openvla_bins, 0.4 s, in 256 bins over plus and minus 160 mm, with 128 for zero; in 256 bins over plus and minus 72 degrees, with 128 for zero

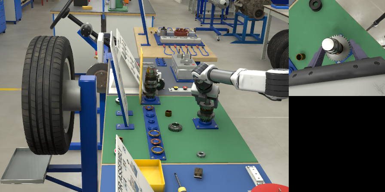R 280 34 1624, 23 57 79, 90 20 -40, 69. Base. Camera 748, 4 -92 -38

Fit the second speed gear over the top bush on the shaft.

127 133 130 128 128 128 136 128 128 128
